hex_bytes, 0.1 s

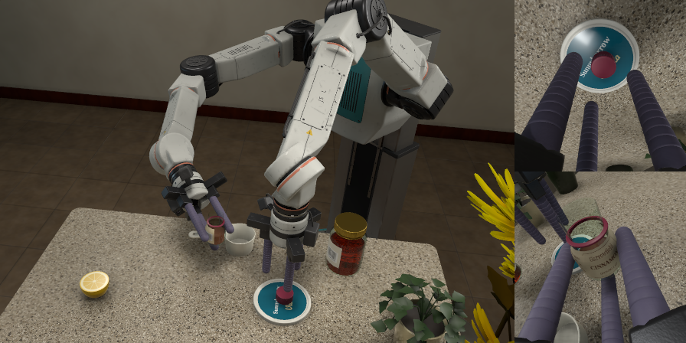R -53 676 761, 48 28 -83, -68 -48 -55, 48. L 85 712 701, 0 100 0, 76 0 65, 56. Camera 791, 3 56 83, 100 -5 0

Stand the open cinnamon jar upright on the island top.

800800800800800800B9485D7D36FD800800800854
